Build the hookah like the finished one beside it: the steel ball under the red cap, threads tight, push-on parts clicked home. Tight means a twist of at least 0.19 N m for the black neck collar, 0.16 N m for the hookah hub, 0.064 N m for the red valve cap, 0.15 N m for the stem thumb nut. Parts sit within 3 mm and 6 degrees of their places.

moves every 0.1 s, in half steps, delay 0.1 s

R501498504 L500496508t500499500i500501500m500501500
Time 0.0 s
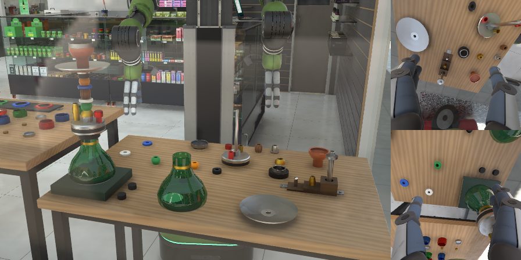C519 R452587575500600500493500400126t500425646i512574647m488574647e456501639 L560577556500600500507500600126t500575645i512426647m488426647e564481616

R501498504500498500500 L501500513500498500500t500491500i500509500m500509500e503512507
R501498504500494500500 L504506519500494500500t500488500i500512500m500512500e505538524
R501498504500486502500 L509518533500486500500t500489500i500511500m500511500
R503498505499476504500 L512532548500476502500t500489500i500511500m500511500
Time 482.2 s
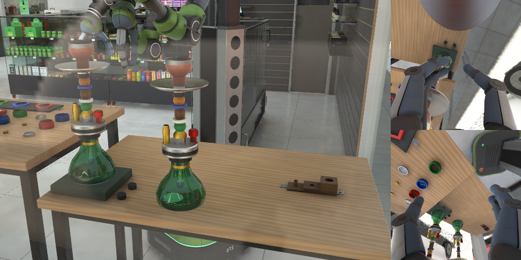C519 R397558677510598486582500557126t500428645i512571646m488571647e445561745 L451546525501600500480500402028t500523646i512478646m488478647e491530610

L463518513501520502500
L481508508
hold
L498500504
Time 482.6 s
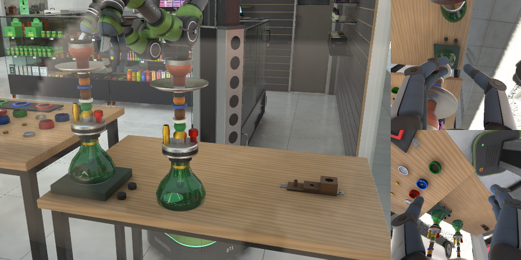C519 R397558677510598486582500557126t500428645i512571646m488571647e445561745 L446548526500600500472500404028t500523646i512478646m488478647e490530610

hold
hold
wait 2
R502506503e499508498 L502504503e497506499
R502520503e499520498 L502518503e497520499
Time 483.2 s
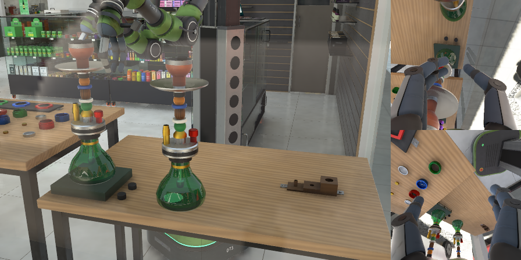C519 R397558677510598486582500557126t500428645i512571646m488571647e445562745 L446549526500600500472500404028t500523646i512478646m488478647e490530610

R502538503e499538498 L501536502e497536499
R499554503e500550500 L499552503e498548501
R499566503e503556505 L499564503e499556503
R499562503e502556503 L499562503e499556503
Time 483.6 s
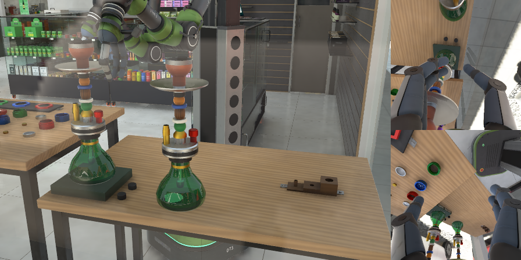C519 R397566677510598486582500557126t500428645i512571646m488571647e446569745 L446557526500600500472500404028t500523646i512478646m488478647e490538611

R501556502e500554500 L501556502e498554501
R501552502e499554498 L502552503e500552500
R501552502e498552497 L502550503e499552498
R499552503e499552498 L501550504e497552499
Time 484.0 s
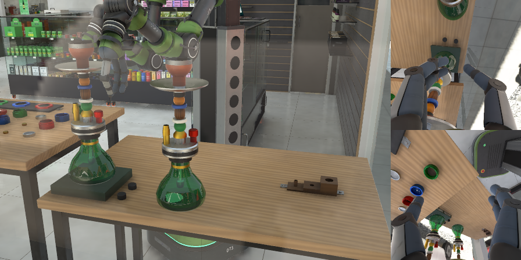C519 R397576677510598486582500557126t500428645i512571646m488571647e446578746 L446567526500600500472500404028t500523646i512478646m488478647e490547611

R499552503e499552498 L499550503e497550499
R499550503e499552498 L499548503e497550499
R501548502e497552495 L501546502e498548497
R501536502e492550488 L501534502e497546495
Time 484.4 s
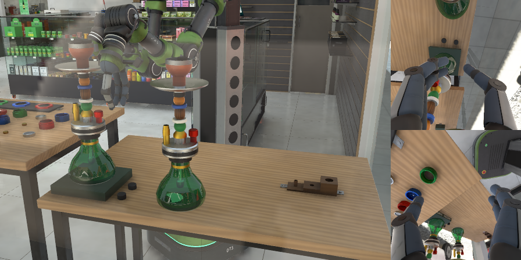C519 R397584677510598486582500557126t500428645i512571646m488571647e446587746 L446575526500600500472500404028t500523646i512478646m488478647e490556611

R501520502 L501520502
hold
hold
hold
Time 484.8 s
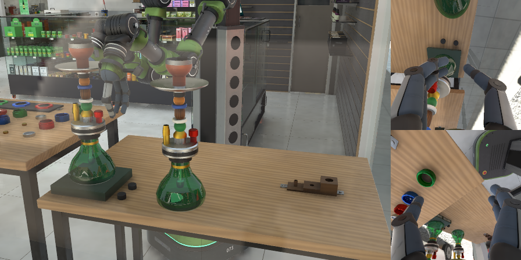C519 R397588676510598486582500557126t500428645i512571646m488571647e445591744 L446578526500600500472500404028t500523646i512478646m488478647e490560610

L505498514497502499500
L509498528
L517498554494502499500
L522500575493504500500
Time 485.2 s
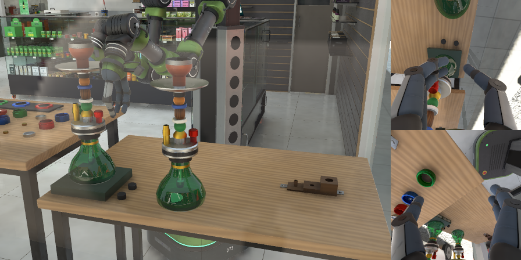C519 R397588677510598486582500557126t500428645i512571646m488571647e445591745 L447578528500600499471499404028t500523646i512478646m488478647e491563613

R501500504 L528510590491504501500
L531524591491502501500
L528550576493498500500
L521576556496496501500
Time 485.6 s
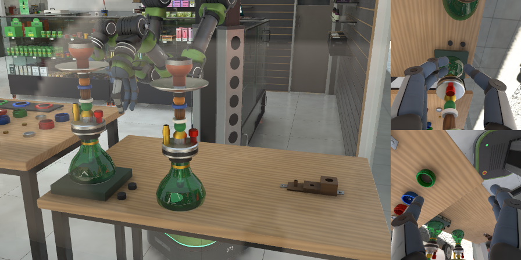C519 R397588677510598486582500557126t500428645i512571646m488571647e445591745 L451581542499600494470494405028t500523646i512478646m488478647e496575626

L513600533496494501500
L509616516498492501500
L504618499501490502500
L501612484505492504500
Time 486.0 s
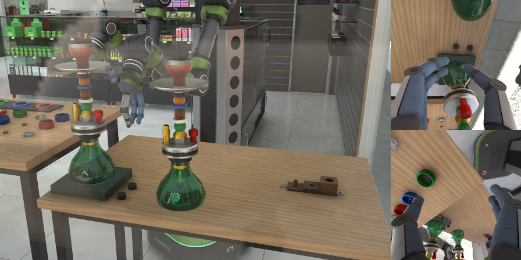C519 R397588677510598486582500557126t500428645i512571646m488571647e445591745 L454598547499600492473492404028t500523646i512478646m488478647e502581635

L494600463508494504500
L488594447509498503500
L478590433507502500500
L475590428506506498500
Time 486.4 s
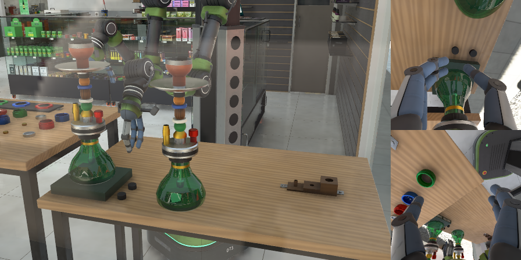C519 R397588677510598486582500557126t500428645i512571646m488571647e445591745 L452616541498600497476496403028t500523646i512478646m488478647e501579631

L473584429503508498500
L474574438502506496500
L479552456501504497500
L486532473499504498500
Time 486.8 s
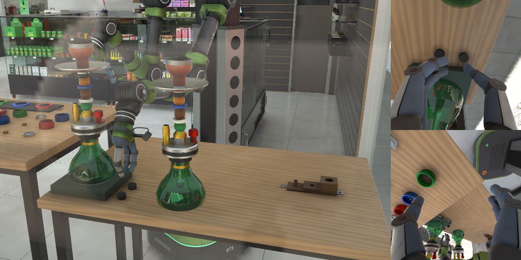C519 R397588677510598486582500557126t500428645i512571646m488571647e445591745 L448630529500600500473500404028t500523646i512478646m488478647e495571620

L493516486
L497506492
hold
L500500500
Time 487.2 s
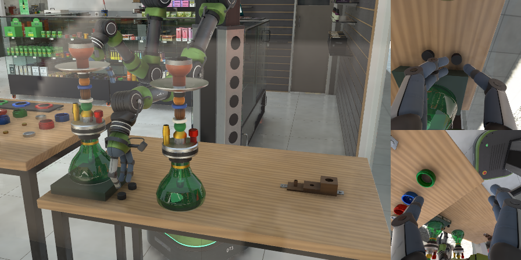C519 R397588677510598486582500557126t500428645i512571646m488571647e445591745 L446634526500600500471500404028t500523646i512478646m488478647e494568618

hold
hold
hold
L499504503t500504500i500496500m500496500
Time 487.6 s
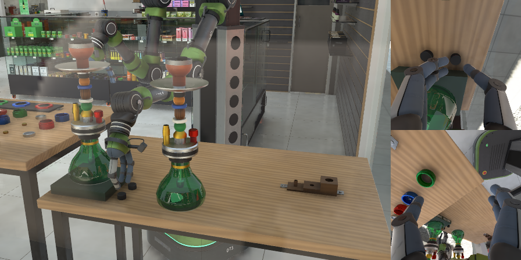C519 R397588677510598486582500557126t500428645i512571646m488571647e445591745 L446634526500600499471500404028t500523646i512478646m488478647e494568618

L499514503t500506500i500493500m500494500
L498528501
L498536501
L498538501
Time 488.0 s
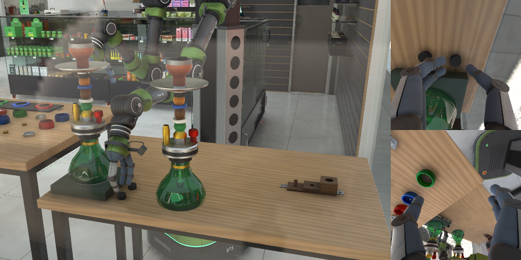C519 R397588677510598486582500557126t500428645i512571646m488571647e445591745 L446638526500600500471500404039t500529646i512472647m488473647e494567617

L498532501
L501522502
L501512502
L501504502
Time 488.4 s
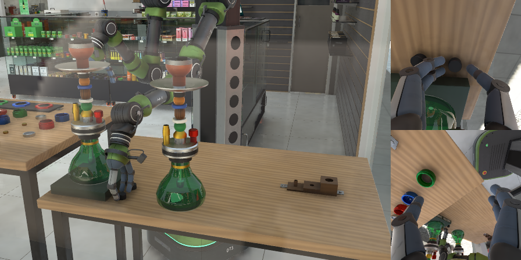C519 R397588677510598486582500557126t500428645i512571646m488571647e445591745 L446643526500600500471500404040t500529646i512472647m488472647e493566616

hold
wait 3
Lt500495500i500504500m500505500
Lt500494500i500505500m500506500
Li500505500
